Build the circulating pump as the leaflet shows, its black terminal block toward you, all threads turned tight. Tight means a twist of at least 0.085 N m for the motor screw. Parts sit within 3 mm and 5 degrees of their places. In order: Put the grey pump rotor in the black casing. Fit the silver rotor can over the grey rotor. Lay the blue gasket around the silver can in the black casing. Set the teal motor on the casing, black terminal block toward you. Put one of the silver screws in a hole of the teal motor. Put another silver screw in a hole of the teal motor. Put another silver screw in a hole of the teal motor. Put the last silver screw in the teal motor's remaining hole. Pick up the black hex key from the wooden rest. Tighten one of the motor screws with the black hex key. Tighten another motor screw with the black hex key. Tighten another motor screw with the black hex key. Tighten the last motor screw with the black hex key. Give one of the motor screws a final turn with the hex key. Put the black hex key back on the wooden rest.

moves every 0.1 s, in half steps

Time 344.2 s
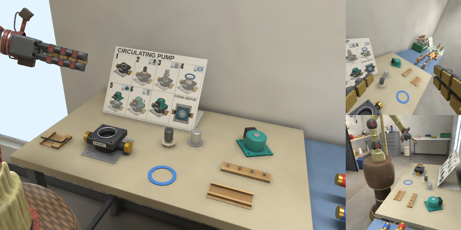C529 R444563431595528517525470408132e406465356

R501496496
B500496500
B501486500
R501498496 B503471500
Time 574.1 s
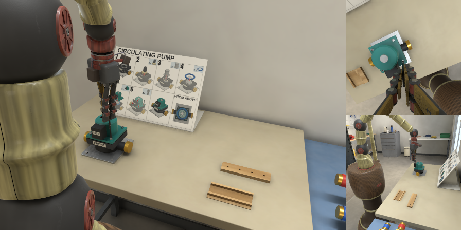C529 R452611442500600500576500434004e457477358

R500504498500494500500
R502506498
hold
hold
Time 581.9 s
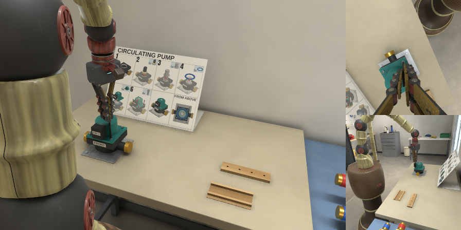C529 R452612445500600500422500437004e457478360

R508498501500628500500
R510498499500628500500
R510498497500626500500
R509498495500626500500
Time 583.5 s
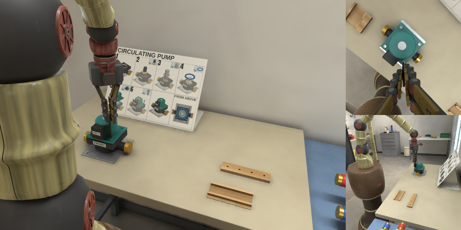C529 R454612442500600500594500533004e458478358

hold
R499498496500506500500
hold
hold
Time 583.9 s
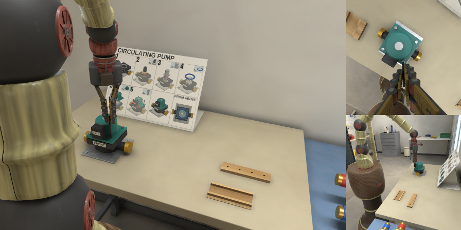C529 R454612441500600500596500527004e458477358

R501490496500492500500
R502482498500478500500
R504482497500440500500
R506490501500402500500
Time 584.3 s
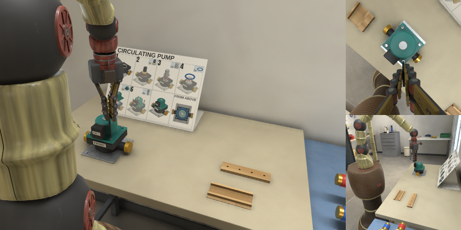C529 R454610441500600500585500552004e458477357

R506496503500380500500
R505496505500376500500
R503496506502374498500
R503496504502374498500
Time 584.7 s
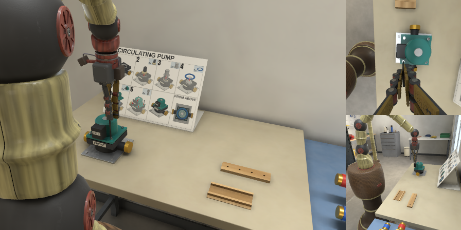C529 R455610443500600500515500599004e458477358

R501496504502374500500
R499496504500376500500
R499496504500376500500
R496496503500374500500
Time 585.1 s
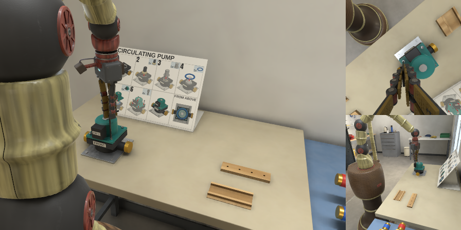C529 R455610444500600500435500576004e458478359

R494496501502374500500
R494496499502374500500
R494496499502374500500
R494496497502374498500
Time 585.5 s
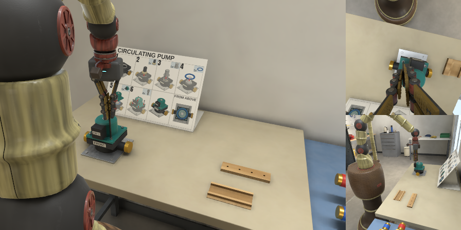C529 R453610445500600500400500498004e458478360

R494496497502376498500
R493496495500376498500
R493496493500374500500
R495498491500374500500
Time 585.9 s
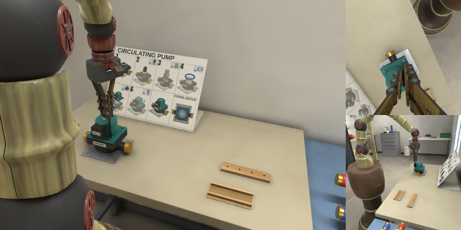C529 R452610444500600500437500422004e457478359

R497496490502374500500
R499496490502374500500
R500496488500374500500
R502498488500376498500
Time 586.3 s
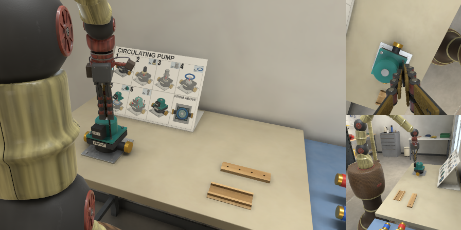C529 R452610443500600500519500402004e457477358

R503498490502376498500
R503500492502382500500
R503500494500422500500
R503502495500468500500
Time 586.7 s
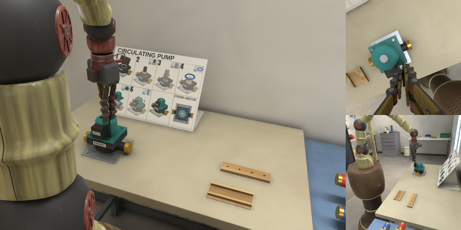C529 R452611442500600500576500435004e457477358

R502504498
R500506498
R499502496
hold
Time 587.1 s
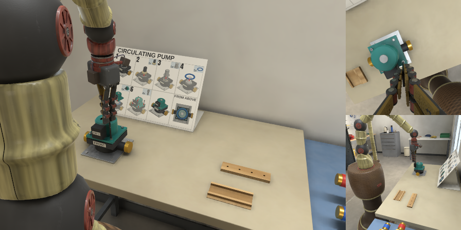C529 R452612442500600500576500435004e457478358

hold
hold
R498498498498546500500
R498498502498592502500
